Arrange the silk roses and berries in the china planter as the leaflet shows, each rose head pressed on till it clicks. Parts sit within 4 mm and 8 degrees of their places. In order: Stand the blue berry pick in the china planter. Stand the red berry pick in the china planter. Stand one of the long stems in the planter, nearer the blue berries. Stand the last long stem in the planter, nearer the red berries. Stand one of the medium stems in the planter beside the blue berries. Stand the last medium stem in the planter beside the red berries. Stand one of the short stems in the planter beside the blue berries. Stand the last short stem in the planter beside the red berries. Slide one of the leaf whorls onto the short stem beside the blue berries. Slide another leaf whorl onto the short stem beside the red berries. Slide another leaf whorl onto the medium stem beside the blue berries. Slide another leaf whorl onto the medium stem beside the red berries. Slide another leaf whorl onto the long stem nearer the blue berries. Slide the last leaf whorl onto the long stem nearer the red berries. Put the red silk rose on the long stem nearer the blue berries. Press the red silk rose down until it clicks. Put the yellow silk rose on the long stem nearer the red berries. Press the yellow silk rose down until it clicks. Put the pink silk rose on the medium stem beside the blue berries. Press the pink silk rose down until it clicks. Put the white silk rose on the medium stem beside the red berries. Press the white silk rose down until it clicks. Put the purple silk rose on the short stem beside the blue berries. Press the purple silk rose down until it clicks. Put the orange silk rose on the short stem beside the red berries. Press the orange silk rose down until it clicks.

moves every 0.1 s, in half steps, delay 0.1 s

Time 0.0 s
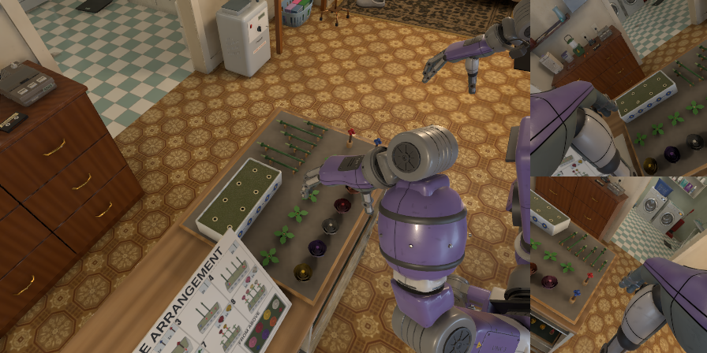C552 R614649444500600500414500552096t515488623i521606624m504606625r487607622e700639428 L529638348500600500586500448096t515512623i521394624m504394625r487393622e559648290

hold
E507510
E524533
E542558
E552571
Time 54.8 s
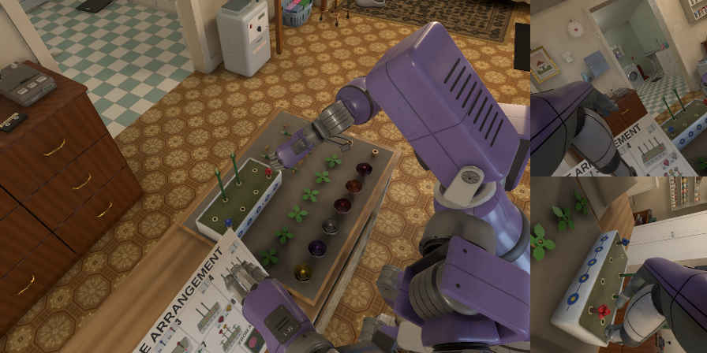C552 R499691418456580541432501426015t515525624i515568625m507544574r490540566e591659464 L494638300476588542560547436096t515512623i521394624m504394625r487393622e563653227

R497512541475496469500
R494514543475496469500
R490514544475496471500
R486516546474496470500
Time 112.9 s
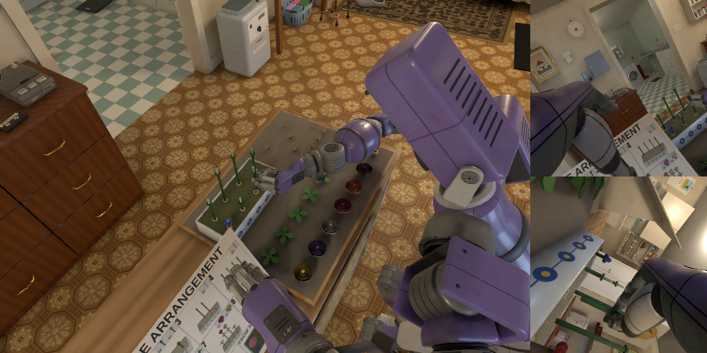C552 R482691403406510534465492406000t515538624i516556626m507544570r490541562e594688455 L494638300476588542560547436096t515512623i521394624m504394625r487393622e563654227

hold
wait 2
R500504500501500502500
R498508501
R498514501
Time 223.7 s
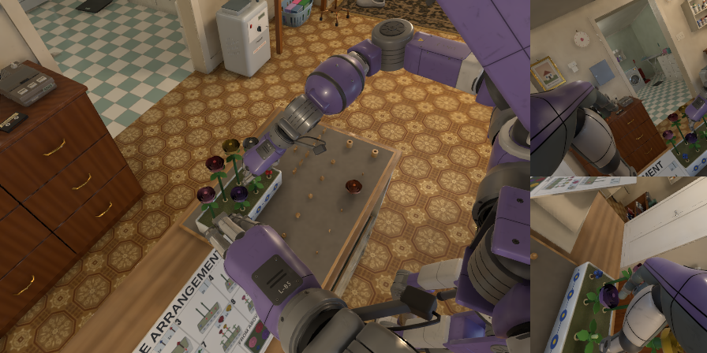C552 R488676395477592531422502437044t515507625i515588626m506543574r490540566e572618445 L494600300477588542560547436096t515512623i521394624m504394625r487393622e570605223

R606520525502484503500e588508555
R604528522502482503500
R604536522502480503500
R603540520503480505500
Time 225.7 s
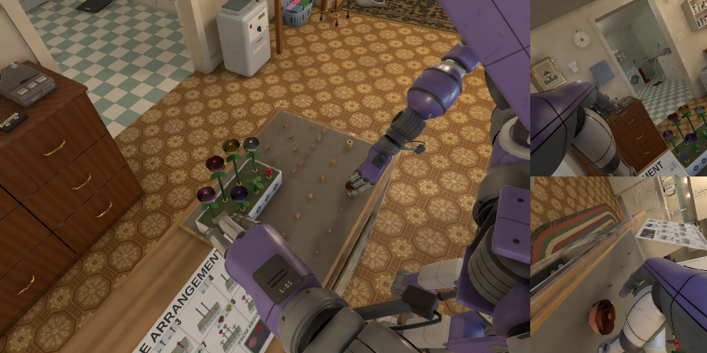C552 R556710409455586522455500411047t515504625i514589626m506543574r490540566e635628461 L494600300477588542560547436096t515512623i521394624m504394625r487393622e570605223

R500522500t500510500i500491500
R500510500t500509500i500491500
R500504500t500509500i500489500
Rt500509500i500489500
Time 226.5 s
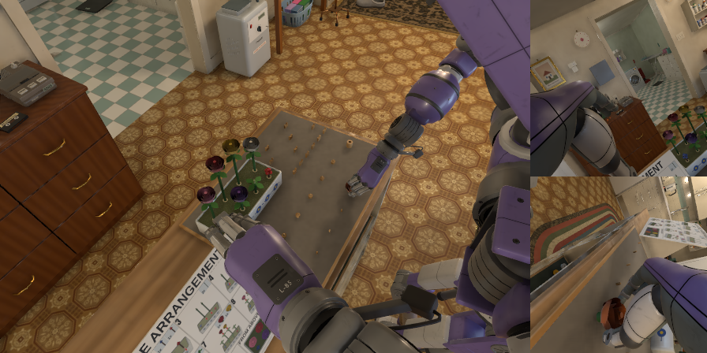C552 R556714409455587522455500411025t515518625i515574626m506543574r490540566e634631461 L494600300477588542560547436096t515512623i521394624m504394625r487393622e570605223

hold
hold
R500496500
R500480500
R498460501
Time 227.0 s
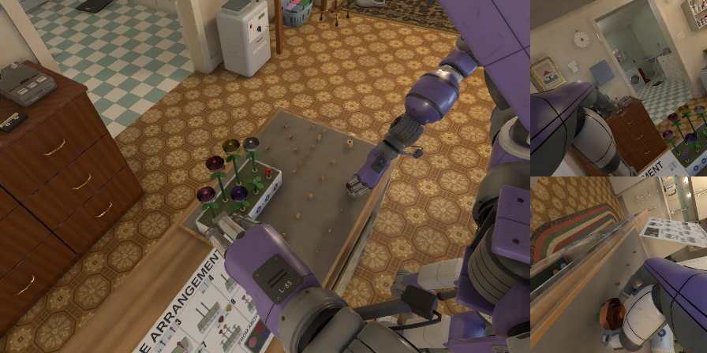C552 R556713409455587522455500411025t516517624i515573625m506543572r490540564e635630461 L494600300477588542560547436096t515512623i521394624m504394625r487393622e570605223

R484440499500504500500m500500499e496466508
R464428494500510497500t500502500
R434432486499520498500i500498500
R410448483500530500500
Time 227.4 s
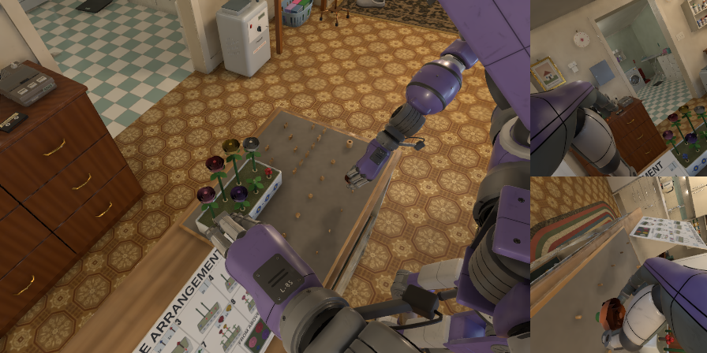C552 R551700409457587525451500413025t516517624i515573625m506543571r490540564e630625462 L494600300476588542560547436096t515512623i521394624m504394625r487393622e570605223

R396456481500534500500
R393456480500534500500t499502500i500497500
R390456480500534500500e381512481
R391458481500534500500e382504471
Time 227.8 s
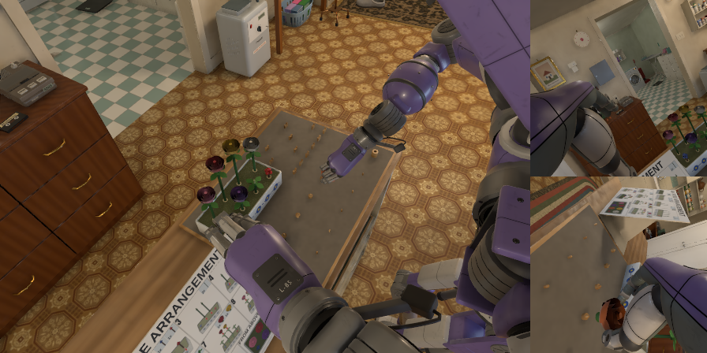C552 R532692406463587533433500425025t515518624i515572626m506543571r490540564e613629461 L494600300477588542560547436096t515512623i521394624m504394625r487393622e570605223

R392458483501534502500t500503500e389500464
R391460484501534502500e390498455
R391466491500534500500
R389470495500534500500
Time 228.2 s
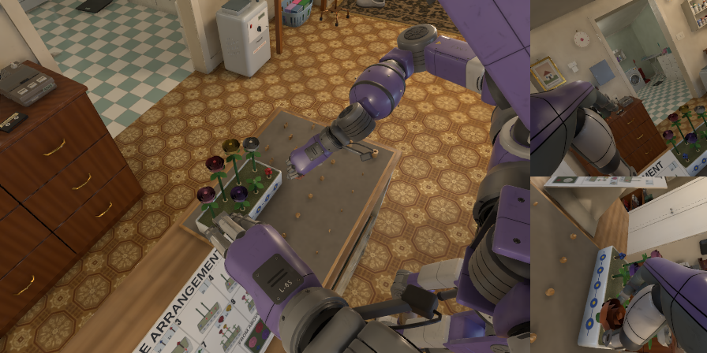C552 R506683402474587542415500447024t515518624i515572626m506543571r490540564e584629451 L494600300477588542560547435096t515512623i521394624m504394625r487393622e570605223

R391476501501532502500
R399484506501528502500
R423500506501522502500e448498451
R453518504501514502500e470504468
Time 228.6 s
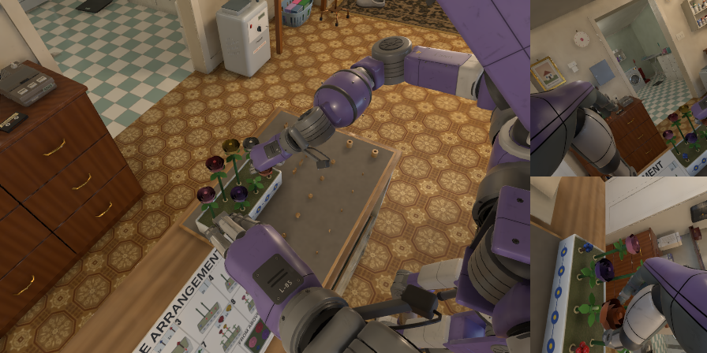C552 R487678402484587546406501466024t515518624i515572626m506543571r490540564e571629441 L494600300477588542560547436096t515512623i521394624m504394625r487393622e570605223

R478524503
R495522503
R501512502
R500508500
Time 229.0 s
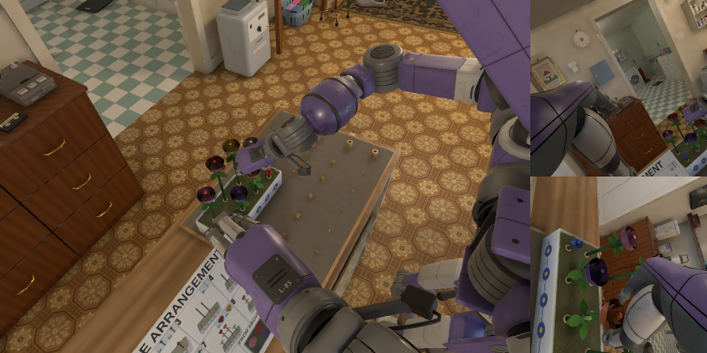C552 R481682403487587547404501472024t515519624i515572626m506543571r490540564e567630437 L494600300477588542560547436096t515512623i521394624m504394625r487393622e570605223

R500506500
hold
hold
hold
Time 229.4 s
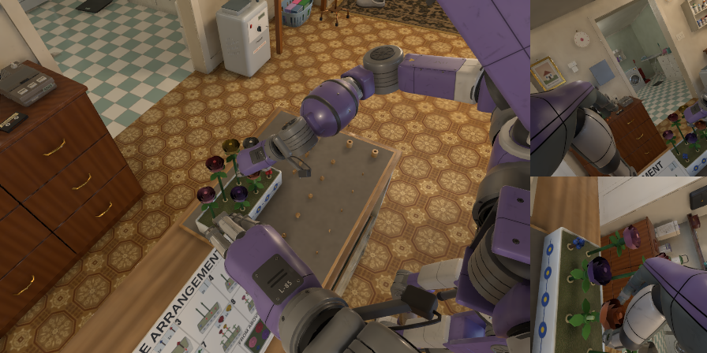C552 R481683403486587547404500471024t515519624i515572626m506543571r490540564e567631437 L494600300477588542560547436096t515512623i521394624m504394625r487393622e570605223

R501506502498500504500
R502512503495500506500
R502516503
R501514502
R500516500
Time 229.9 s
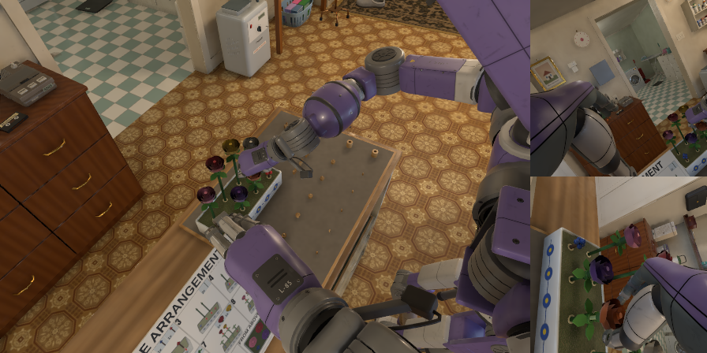C552 R481685403484588545404497471024t515519624i515572626m506543571r490540564e568633438 L494600300477588542560547436096t515512623i521394624m504394625r487393622e570605223

R500516500
hold
R500502500
hold
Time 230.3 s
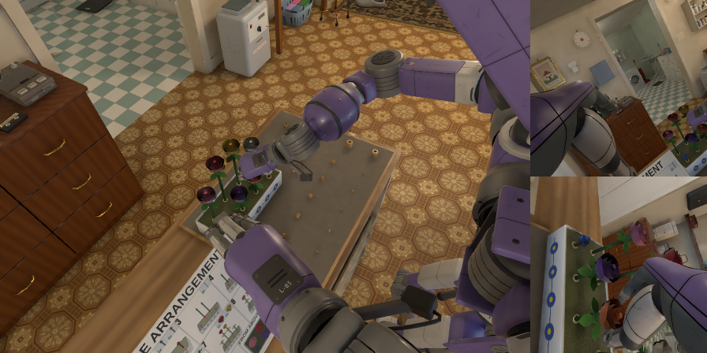C552 R481688403484588545404497472024t515519624i515572626m506543571r490540564e569634437 L494600300477588542560547436096t515512623i521394624m504394625r487393622e570605223

hold
Rt501501500i500499500
R500498500t500499500i500501500
hold
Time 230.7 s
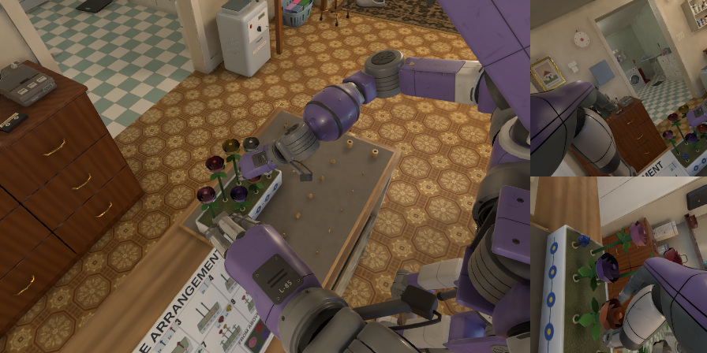C552 R481688403484588545404497472024t515519624i515572626m506543571r490540564e568634437 L494600300477588542560547436096t515512623i521394624m504394625r487393622e570605223

R500498500t500498500i500502500
Rt500497500i500502500
R500496500t500497500i500503500
R503482500t500496500i500506500m500500501r500500501
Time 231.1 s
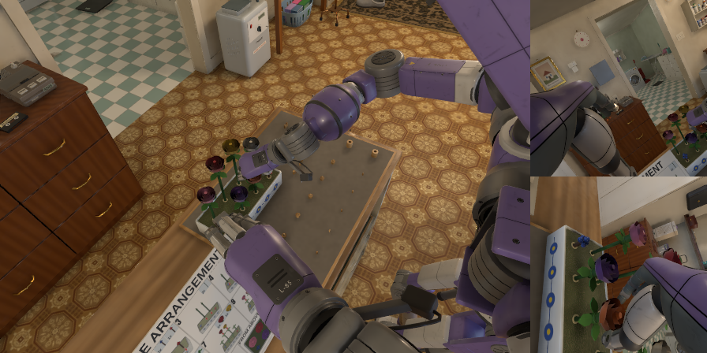C552 R481687403484588545404497471028t515516624i515575626m506543571r490540564e568634437 L494600300477588542560547436096t515512623i521394624m504394625r487393622e570605223

R510468503t500498500i500504500m500500502r500500502
R527470508t500500499m500500503
R544482510t500501500
R537500511
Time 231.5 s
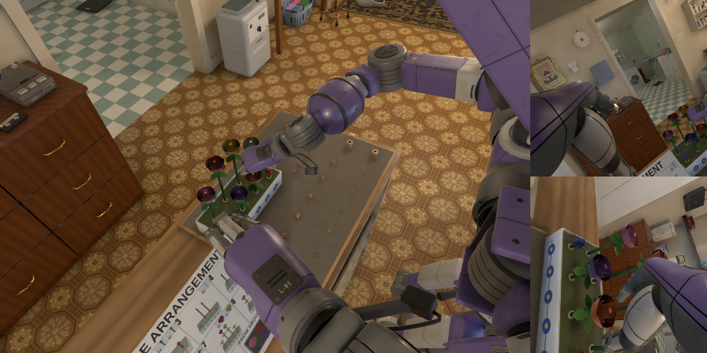C552 R486682405483588545404497471031t515515624i515579626m506543574r490540566e572632442 L494600300477588542560547436096t515512623i521394624m504394625r487393622e570605223

R521514505i500500499e513502511
R508520501e505502504
R504516502
R504516502
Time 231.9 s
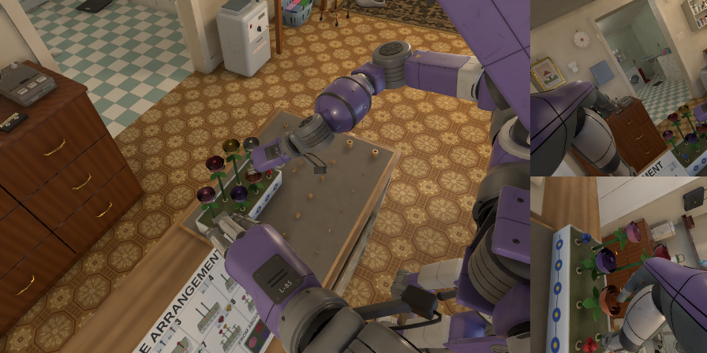C552 R489684405483588545404496471031t515515624i514579625m506543574r490540566e574632443 L494600300477588542560547436096t515512623i521394624m504394625r487393622e570605223

R504520502i501499501
R504524502
R505528504
Ri503496501
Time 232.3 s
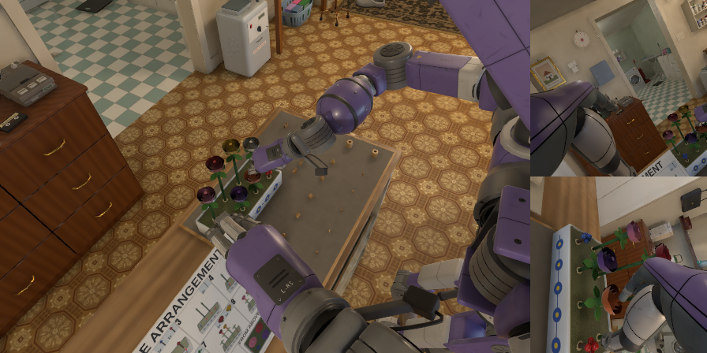C552 R489685405481587545404494471033t515515624i513582625m506543574r490540566e574633443 L494600300477588542560547436096t515512623i521394624m504394625r487393622e570605223

hold
R502516503i504492500
R501508502i505491500
R498504501i505490500
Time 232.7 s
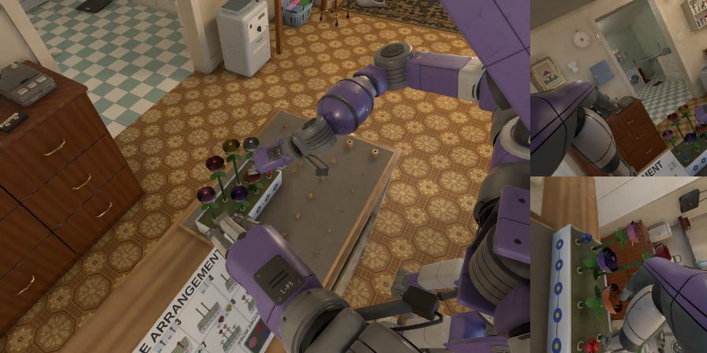C552 R489685405481587545404494471033t515515624i513583625m506543574r490540566e575634443 L494600300477588542560547436096t515512623i521394624m504394625r487393622e570605223

R497500500
R499500498i503493500
R500498500
R500496500i501497500
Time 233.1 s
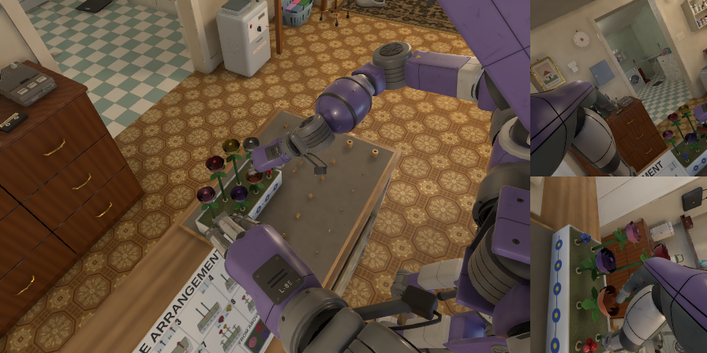C552 R489684405483588545404496472029t515515624i517575625m506543574r490540566e574633443 L494600300477588542560547436096t515512623i521394624m504394625r487393622e570605223

R500492500i500499500
R500484500i499502500
R500480500i498505500
R500486500
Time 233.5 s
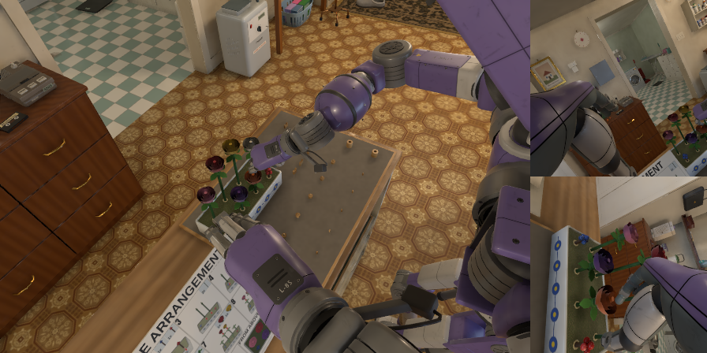C552 R489681405484588545404497472029t515515624i517575625m506543574r490540566e574631443 L494600300477588542560547436096t515512623i521394624m504394625r487393622e570605223

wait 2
Ri499501500
R502498499
R508484497
R518468497
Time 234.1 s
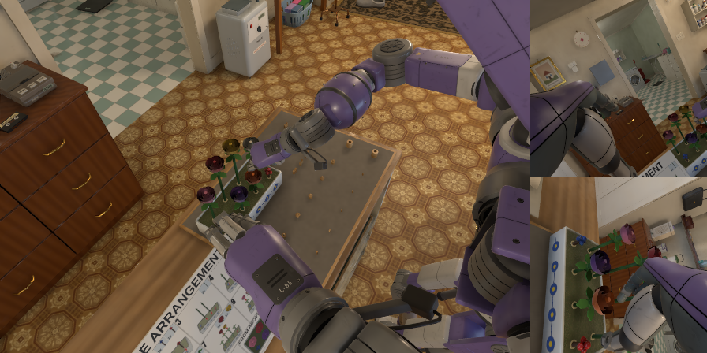C552 R489680405484588545404497471031t515515624i515579625m506543574r490540566e574630444 L494600300477588542560547436096t515512623i521394624m504394625r487393622e570605223

R537460508
R555462522e541474537
R569470539e561474548
R576480552e575482550
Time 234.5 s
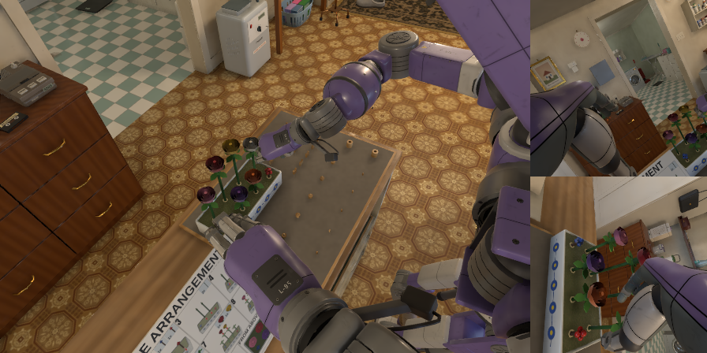C552 R496672407483588545404496471031t515515624i515579625m506543574r490540566e578627448 L494600300477588542560547436096t515512623i521394624m504394625r487393622e570605223

R578486558e586486549
R577486556e589482542
R571486552
R564490545
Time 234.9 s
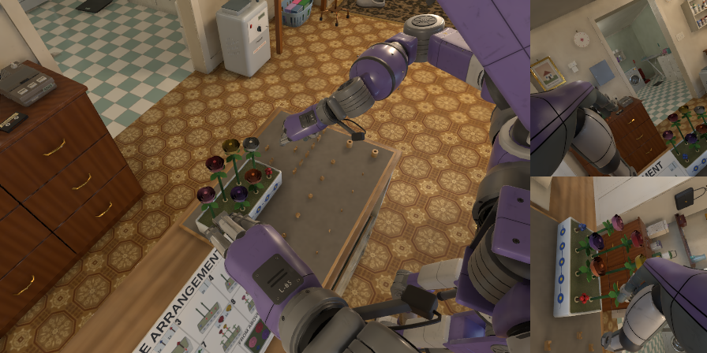C552 R513668418483588545404496471031t515515624i515579625m506543574r490540566e596623458 L494600300477588542560547436096t515512623i521394624m504394625r487393622e570605223

R550492536
R537494528
R520498515
hold
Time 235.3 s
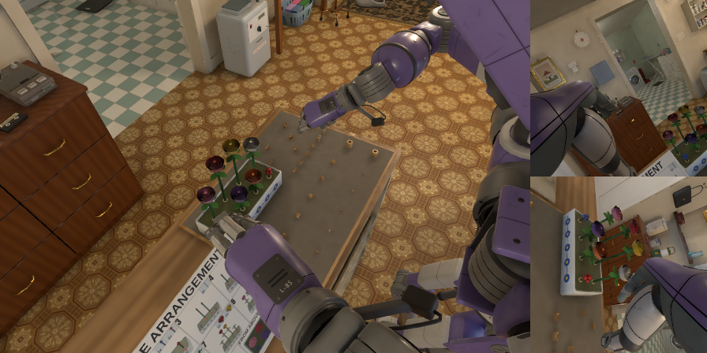C552 R525666427483588545404497471031t515515624i515579625m506543574r490540566e612621463 L494600300477588542560547436096t515512623i521394624m504394625r487393622e570605223

R500500500
hold
hold
hold
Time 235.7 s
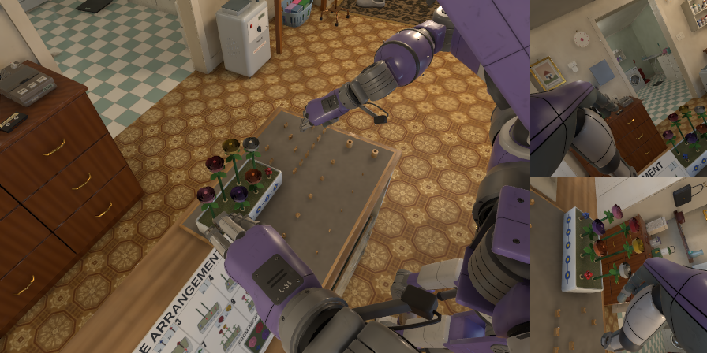C552 R525666427484588545404497471031t515515624i515579625m506543574r490540566e612620463 L494600300477588542560547436096t515512623i521394624m504394625r487393622e570605223

hold
hold
hold
hold
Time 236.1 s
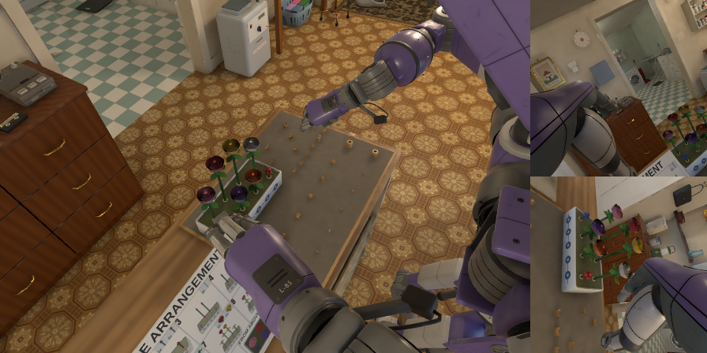C552 R525666427484588545404497472031t515515624i515579625m506543574r490540566e612620463 L494600300477588542560547436096t515512623i521394624m504394625r487393622e570605223

done
